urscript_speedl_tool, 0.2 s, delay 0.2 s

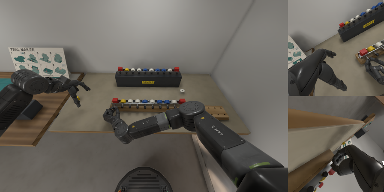R -182 523 378, -3 6 100, -91 41 -5, 6, tips 15 37 124, 24 58 125, 6 59 125, -11 43 56, -22 42 51. L -331 412 379, 21 98 0, -2 0 -100, 96, tips 15 13 123, 24 -106 124, 6 -106 126, -10 -40 66, -21 -39 60. Base. Head 0 45. Camera 586, 0 73 68, 100 0 0

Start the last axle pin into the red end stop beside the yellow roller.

speedl(in_tool([-0.002, 0.000, 0.009, 0.00, 0.00, 0.00]), a=5) # right
rq_move(255) # right
set_thumb([0.000, 0.000, 0.000]) # right
set_index([0.000, 0.000, 0.000]) # right
set_middle([0.000, 0.000, 0.000]) # right
set_ring([0.000, 0.000, 0.000]) # right
set_little([0.000, 0.000, 0.000]) # right
speedl(in_tool([0.000, 0.001, -0.001, 0.00, 0.00, 0.00]), a=5) # left
rq_move(0) # left
set_thumb([0.000, 0.000, 0.000]) # left
set_index([0.000, 0.000, 0.000]) # left
set_middle([0.000, 0.000, 0.000]) # left
set_ring([0.000, 0.000, 0.000]) # left
set_little([0.000, 0.000, 0.000]) # left
set_base([0.000, 0.000, 0.00])
set_head([0.00, 0.00])
